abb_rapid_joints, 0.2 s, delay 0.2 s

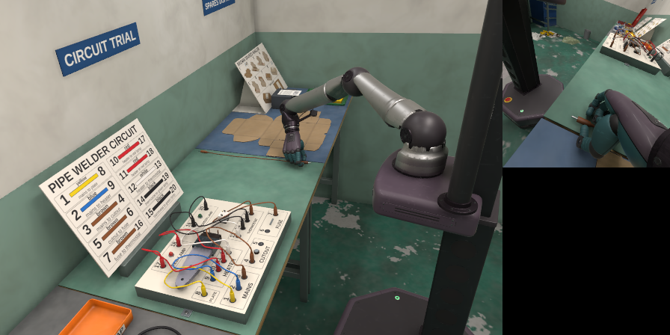R joints 42 83 35 44 -15 95 -115, 510 -217 778, -34 -6 -94, -20 98 0, 10, tips 18 29 107, 18 65 108, 6 43 74, -10 40 67, -22 39 60. Torso joints 679. Base. Camera -59 1083 1591, 46 -73 -50, -86 -50 -7
MoveAbsJ [42.0,83.0,34.9,44.3,-15.4,95.1,-115.0], vmax, fine, tool0;
g_MoveTo 9.6;
Set_thumb [17.5,29.3,106.7];
Set_index [17.6,64.6,108.1];
Set_middle [6.2,43.2,74.3];
Set_ring [-10.0,40.2,66.6];
Set_little [-21.6,39.3,60.0];
Set_torso [679.5];
Set_base [0.0,0.0,0.0];

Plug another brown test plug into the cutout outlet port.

MoveAbsJ [42.1,83.4,34.8,43.9,-15.6,95.1,-115.3], vmax, fine, tool0;
g_MoveTo 9.7;
Set_thumb [17.5,29.1,106.8];
Set_index [17.6,64.3,108.1];
Set_middle [6.2,43.3,74.5];
Set_ring [-10.0,40.2,66.7];
Set_little [-21.4,39.3,60.1];
Set_base [0.0,-0.1,0.0];
